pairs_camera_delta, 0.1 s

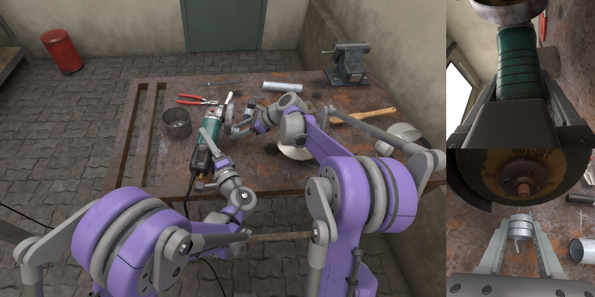R 43 -59 849, -66 25 71, 28 -79 54, 35. L -62 -30 728, -46 -72 52, -4 60 80, 60. Camera 665, 0 -59 -80

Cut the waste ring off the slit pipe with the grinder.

R: position x=+0 y=+0 z=-1 rotation rx=+0.0 ry=+0.0 rz=+0.0 grip=-10 | L: position x=+0 y=-1 z=-3 rotation rx=+0.7 ry=+0.3 rz=-0.2 grip=-10
